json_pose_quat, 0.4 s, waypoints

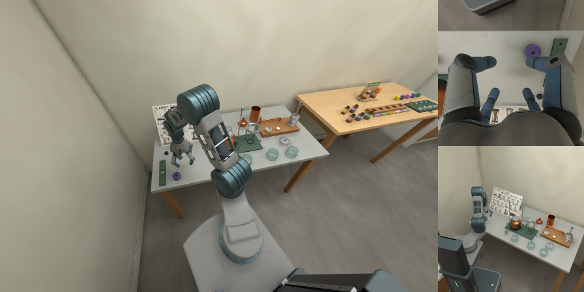R 561 36 139, 0 -1 -100, 89 46 -1, 84, tips 0 -51 158, 52 0 157, 0 52 158, -51 0 157. Base. Camera 8 123 837, 57 -34 -75, -51 -86 0
{"arm": {"position": [0.561, 0.036, 0.139], "rotation": [0.000, -0.519, -0.855, 0.004], "gripper": 0.084, "thumb": [0.000, -0.051, 0.158], "index": [0.052, 0.000, 0.157], "middle": [0.000, 0.052, 0.158], "ring": [-0.051, 0.000, 0.157]}, "base": [0.000, 0.000, 0.000]}

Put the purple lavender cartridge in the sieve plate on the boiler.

{"arm": {"position": [0.558, 0.113, 0.076], "rotation": [-0.001, -0.519, -0.855, 0.000], "middle": [0.000, 0.052, 0.157]}}
